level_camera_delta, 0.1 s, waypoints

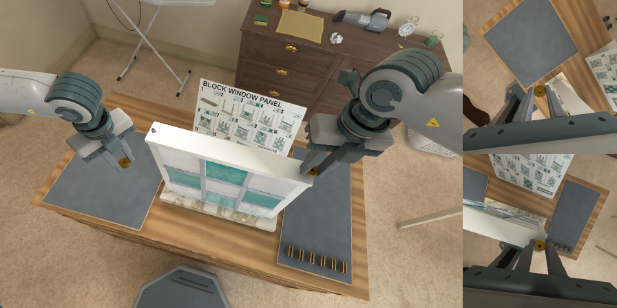R 230 441 213, 0 100 0, 100 0 -6, 29. L -246 584 281, 0 100 1, 66 -1 75, 29. Base. Camera 878, 9 87 48, 100 -10 0

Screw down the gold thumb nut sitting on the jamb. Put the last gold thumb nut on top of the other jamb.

R500499500500613500494 L497388498499522501471 B501500500
